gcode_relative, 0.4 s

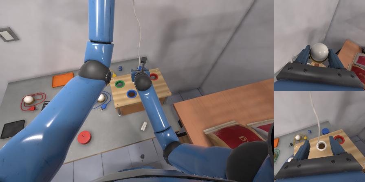R 653 -98 1145, 84 -4 -53, -5 -100 0, 66. L 716 -137 1537, 54 -65 -53, -77 -64 0, 61. Base. Head -8 55. Camera 103 -10 1733, 57 -8 -82, -14 -99 0

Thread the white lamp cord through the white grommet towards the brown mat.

T1 G91 G1 X26.9 Y-2.8 Z-1.2 A0.0 B0.0 C0.0 S60.3
T2 G91 G1 X0.0 Y0.0 Z0.0 A0.0 B0.0 C0.0 S51.3
